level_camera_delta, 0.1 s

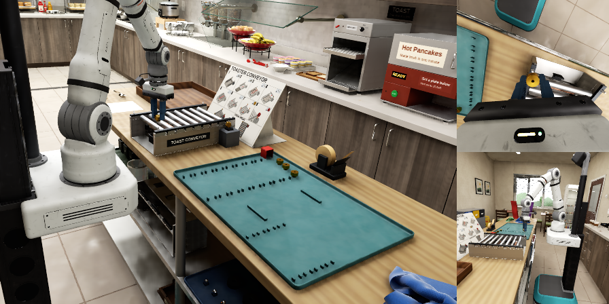R -235 469 1401, 0 100 0, -85 0 52, 26. Base. Camera 635, 2 39 92, 100 -6 0

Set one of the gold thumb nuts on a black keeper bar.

R500521500500500500474 B500500500
